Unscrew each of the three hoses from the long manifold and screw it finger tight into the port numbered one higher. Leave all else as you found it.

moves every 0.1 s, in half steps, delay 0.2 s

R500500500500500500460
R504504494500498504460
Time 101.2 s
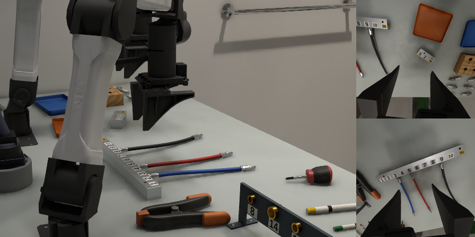C518 R482596539499600499462501592075 L467586605500600499463500593075

R511512484496496511460
R519522472493492518479
R526534460490490526500
R531544452486488532500
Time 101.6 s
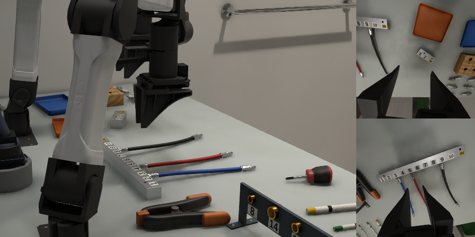C518 R483596538496600499460500592030 L467586605500600499463500593075

R530548448484486533500
R525548448486486532500
R521546452487488530500
R516542461490490526500
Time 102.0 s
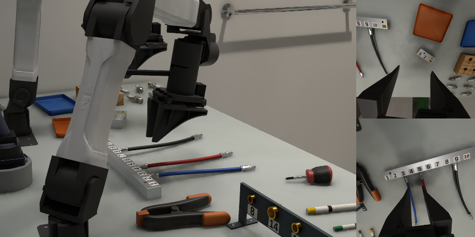C518 R488602531481598491454499589030 L467586605500600499463500593075

R511538469493494518500
R504528479495496513500
R501518487
hold
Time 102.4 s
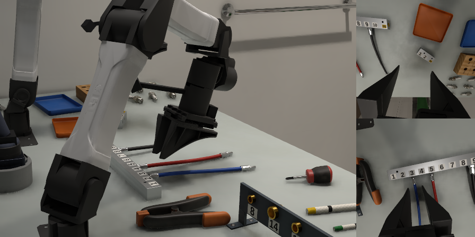C518 R491608525470594485449497586030 L467586605500600499463500593075

hold
hold
R496512495492500501500
R496516495485500496500
R496522495476502489500
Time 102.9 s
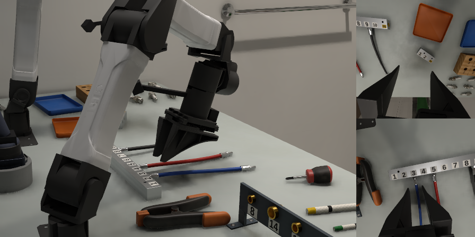C518 R491609524469594485448497586030 L467586605500600499463500593075

R492524497471500484500
R491526499472500481500
R490528498475500482500
R494528496478500485500
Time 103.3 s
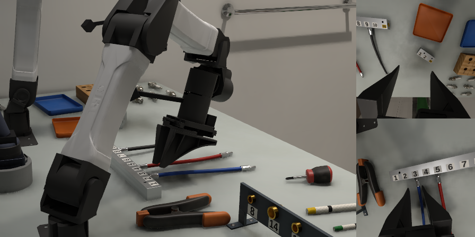C518 R490612523475593473449511585030 L467586605500600499463500593075

R495530493483500490500
R494528492489500494500
R494526492492500497500
R492526491
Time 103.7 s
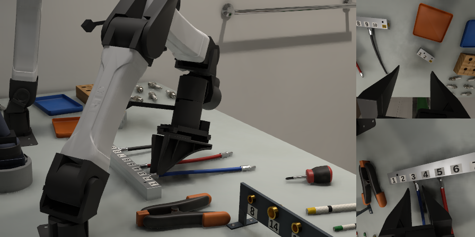C518 R490616523482591463451524584030 L467586605500600499463500593075

R492522492
hold
hold
hold
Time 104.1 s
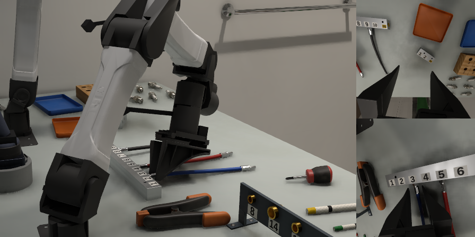C518 R489618522483591462451525583030 L467586605500600499463500593075

R497512497497500499489
hold
hold
hold
R499508498497500499487
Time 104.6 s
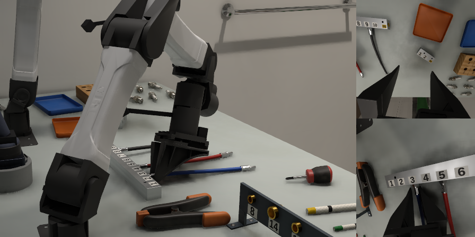C518 R489619522483591462451526584019 L467586605500600499463500593075

hold
R498506496
hold
hold
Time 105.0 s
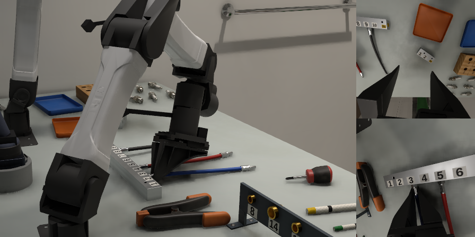C518 R489619522483591463452525584010 L467586605500600499463500593075

hold
R499506498504498505500
R499504503516498511500
R495504504541498524500
R494504507567500539500
R495502509584500549500
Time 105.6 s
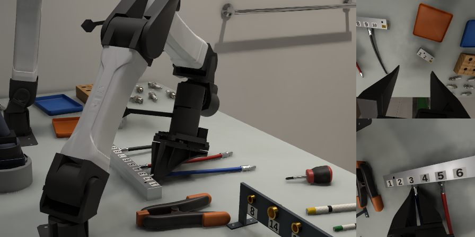C518 R489619522480592466450520584010 L467586605500600499463500593075

R493500509591500554500
R492502508593498554500
R491504504589498549500
R490506502572498536500
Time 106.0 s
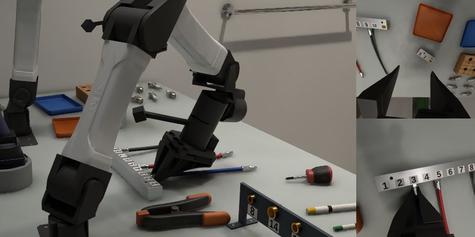C518 R488620523454588510453467582010 L467586605500600499463500593075

R490506502550498526510
R488508503529498516500
hold
hold
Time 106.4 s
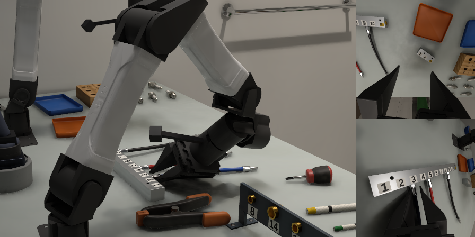C518 R488619524438567540463430561020 L467586605500600499463500593075

hold
hold
hold
R500504496489498494500
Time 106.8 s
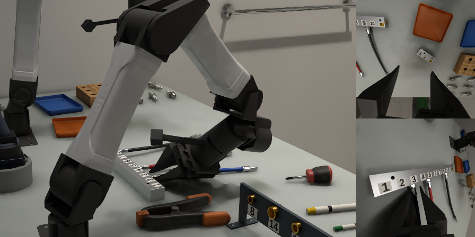C518 R488619524438566542464428559020 L467586605500600499463500593075

R507494495472498481500
R506496493438498461500
R505500491406500444500
R505500491386500433500
R504498489383500431500
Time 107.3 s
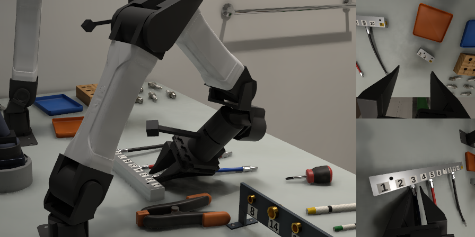C518 R488619524445579527457445572020 L467586605500600499463500593075

R503498492404500443500
R502504495431500460486
R498504496460500478500
hold
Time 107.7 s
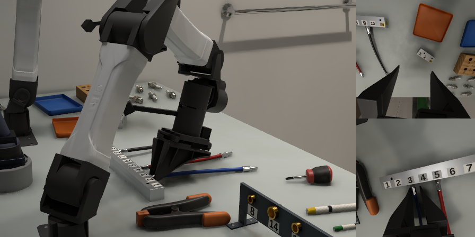C518 R489618522477593472450513585020 L467586605500600499463500593075

hold
hold
hold
R498506510511502506500
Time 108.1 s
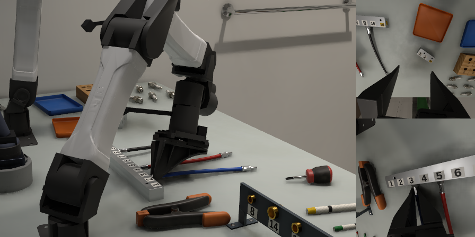C518 R489618521484591461450526582010 L467586605500600499463500593075

R497506512530502515500
R495506513564502533500
R493506514596502550500
R493506514616500563500
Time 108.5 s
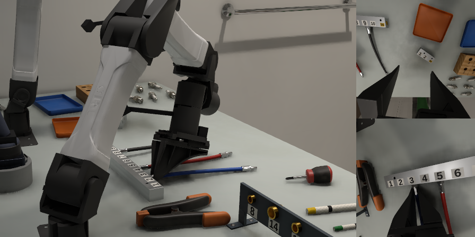C518 R489618521479593468449517584010 L467586605500600499463500593075

R494506511621498563500
R494506507600498551500
R497504503571498533510
R500496504528498510509
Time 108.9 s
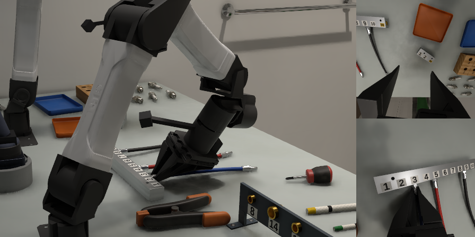C518 R488619523447581525456448573010 L467586605500600499463500593075

R505488507489500494500
R502492504445502474500
R501496502412502453500
R500500500393502437500
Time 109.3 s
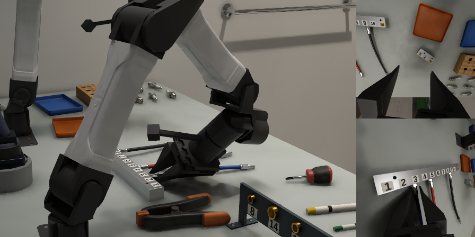C518 R488618523442574535459437566019 L467586605500600499463500593075

R503500501391502434500
R502504499409502446500
R500508500434500463487
R498506501475500487500
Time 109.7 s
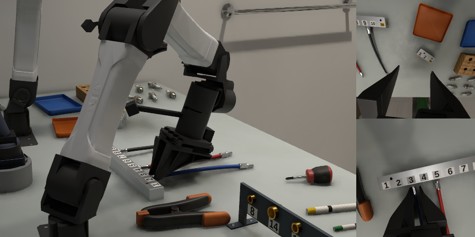C518 R489618523472594483449501586019 L467586605500600499463500593075

R497504508514500507500
R496504511557500530500
R496504511591502550500
R496506511614500562500
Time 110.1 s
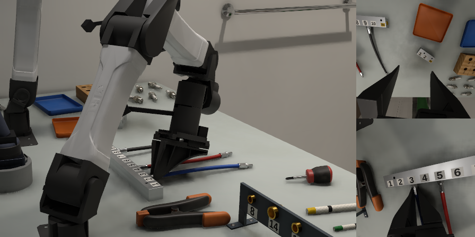C518 R489618522479593469449516584010 L467586605500600499463500593075

R497506508618498562500
R498506505599498549500
R500506500570498531510
R503498503528498510509
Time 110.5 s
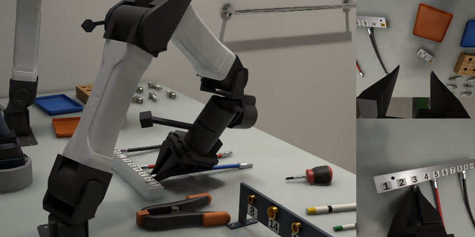C518 R488619523446580525456448573010 L467586605500600499463500593075

R503492503488498492500
R503494501444502472500
R502496499410502452500
R502498499390502436500
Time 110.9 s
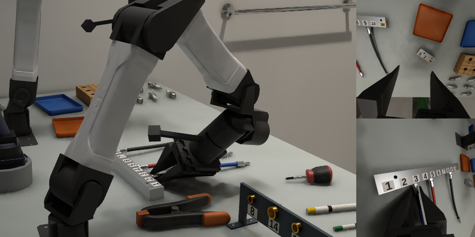C518 R489619523442573535459436565019 L467586605500600499463500593075

R501498497386502433500
R500504500407502446500
R499510498434500463487
R496508500475500487500
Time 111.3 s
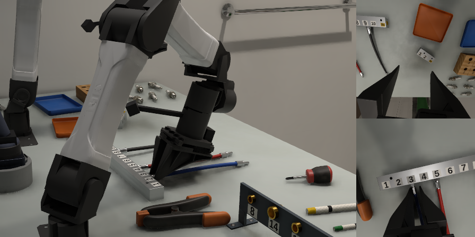C518 R489618523472594483449500586019 L467586605500600499463500593075

R497502503512500508500
R496504511557500530500
R496502511591500550500
R496504511616500561500
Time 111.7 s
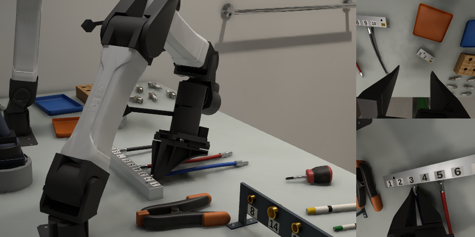C518 R489619522478593469449516584010 L467586605500600499463500593075

R496504506617498560500
R497504503599498549500
R499504498570496531510
R506498498526498510509
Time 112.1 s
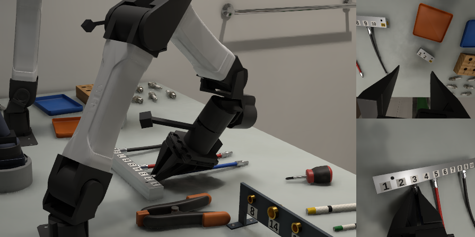C518 R488619524447581526456448573010 L467586605500600499463500593075

R506492499486500493500
R503494497442502473500
R500498496408504453500
R499502494388502437500
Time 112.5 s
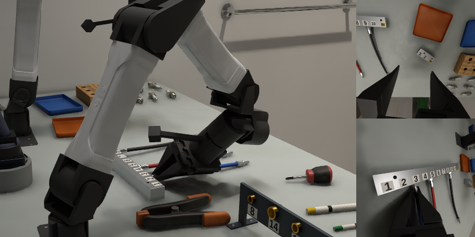C518 R489619524442573536459436565012 L467586605500600499463500593075

R501502491385502434500
R502504495407500446500
R500506496434500463487
R497504499472500486500
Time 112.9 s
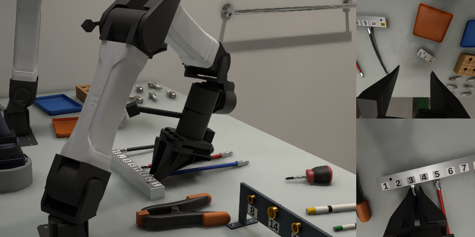C518 R489619523471594483450500586019 L467586605500600499463500593075

R499502507511502506500
R498502510554502529500
R498502510590502548500
R497502508613500560500
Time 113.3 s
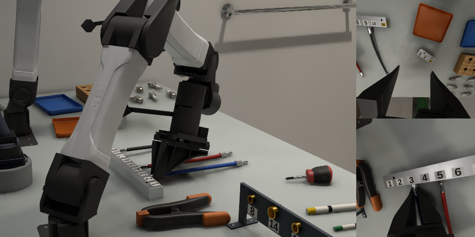C518 R489619522478593469448516584010 L467586605500600499463500593075

R498504505617498560500
R499504503598498549500
R499504498570498531510
R504496498525498509509
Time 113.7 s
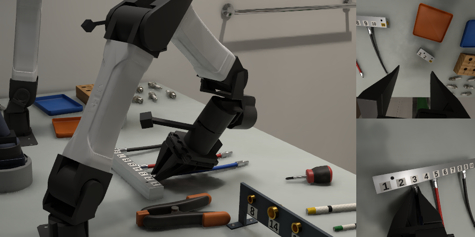C518 R488619524446580526456447573010 L467586605500600499463500593075

R504490500485500491500
R503496497442502471500
R500498496410502452500
R500500496390500436500
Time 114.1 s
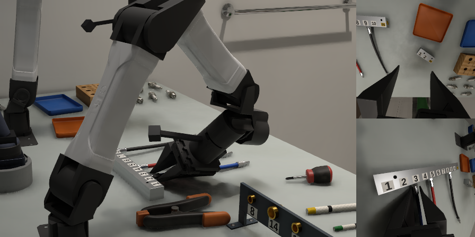C518 R488619524442573535460436565019 L467586605500600499463500593075

R501500493386502433500
R502504495407502446500
R500508496431500462487
R497508497461500480500
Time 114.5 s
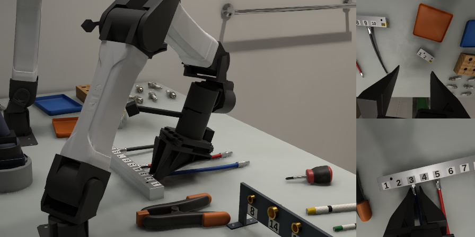C518 R489619523472594483449501586019 L467586605500600499463500593075

R497506503483500490500
hold
hold
hold
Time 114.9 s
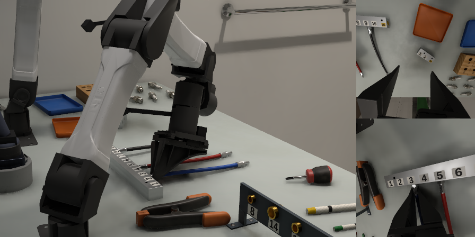C518 R489619522484591461450526582010 L467586605500600499463500593075

R500506504511504506500
R502506504530504515500
R500506504564502533500
R501506506594502551500
R500508504611500561500
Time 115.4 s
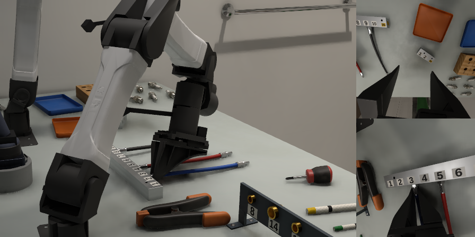C518 R489619522481592466449520584010 L467586605500600499463500593075

R499506503615498559500
R500506500596498546500
R500504496567498530510
R507494495523498508509
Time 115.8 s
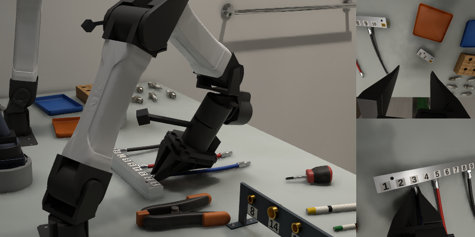C518 R488619524449584520455454576010 L467586605500600499463500593075

R507486497483500492500
R508492492442502471500
R504496494409502450500
R499496498393500437500
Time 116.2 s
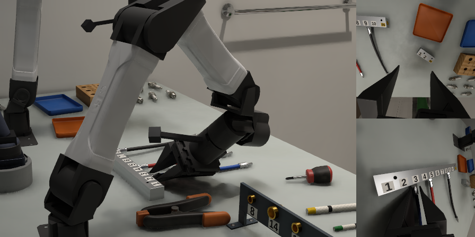C518 R489619524441571538461433563019 L467586605500600499463500593075

R502496499389500435500
R502498499407500446500
R501506497434500463487
R498506496474500485500
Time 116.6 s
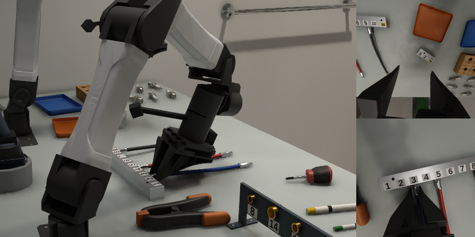C518 R489618523467594490449492586019 L467586605500600499463500593075

R498504501511500506500
R500504504554500529500
R500506504590500548500
R500508504613500560500
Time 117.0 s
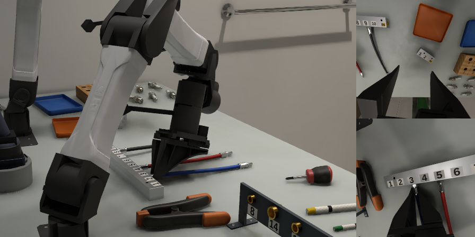C518 R489618522480592468449518584010 L467586605500600499463500593075

R499508503616498561500
R500508500597498548500
R501508497567498530510
R506500498524498509509
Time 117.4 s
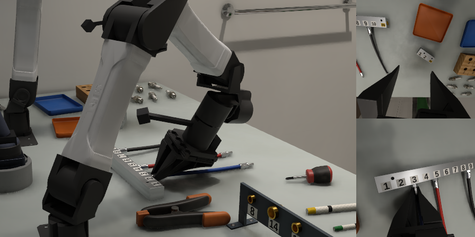C518 R489619523449584520455454576010 L467586605500600499463500593075

R504492500485500491500
R501492497442502473500
R498496496410502452500
R498496496391502438500
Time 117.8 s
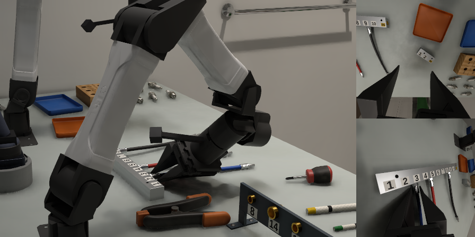C518 R489619523441571538460433563019 L467586605500600499463500593075

R498496494389502435500
R501498497407502446500
R501504497434500463487
R499504498472500486500
